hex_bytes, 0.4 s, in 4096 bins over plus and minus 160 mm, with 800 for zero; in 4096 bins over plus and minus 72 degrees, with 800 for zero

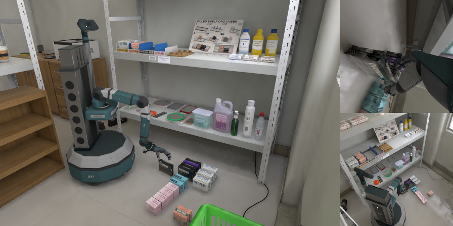R -53 1122 1576, 44 66 -61, 81 1 59, 66, tips 15 6 124, 21 87 125, 4 87 125. Base. Camera 1253, 0 40 92, 100 1 0

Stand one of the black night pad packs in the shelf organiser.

83981B8217F77FC8004FF800800800800800800800800800800800800
